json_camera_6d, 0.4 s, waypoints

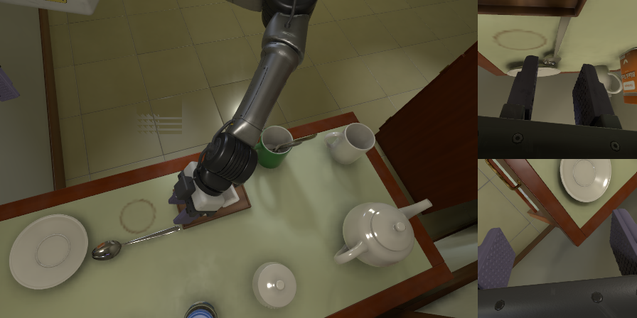R -418 -85 423, 27 78 57, -13 61 -78, 94. L -120 105 551, -61 61 50, 36 78 -52, 36. Base. Camera 635, 10 -42 -90
{"right": {"position": [-0.418, -0.085, 0.423], "rotation": [0.955, -0.138, -0.265, -0.127, 0.614, -0.779], "gripper": 0.094}, "left": {"position": [-0.120, 0.105, 0.551], "rotation": [0.705, 0.137, 0.696, 0.358, 0.778, -0.516], "gripper": 0.036}, "base": [0.000, 0.000, 0.000]}

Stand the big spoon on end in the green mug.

{"right": {"position": [-0.418, -0.085, 0.423], "rotation": [0.954, -0.138, -0.265, -0.128, 0.614, -0.779], "gripper": 0.094}, "left": {"position": [-0.166, 0.151, 0.562], "rotation": [0.639, 0.055, 0.767, 0.352, 0.866, -0.355], "gripper": 0.036}, "base": [0.000, 0.000, 0.000]}
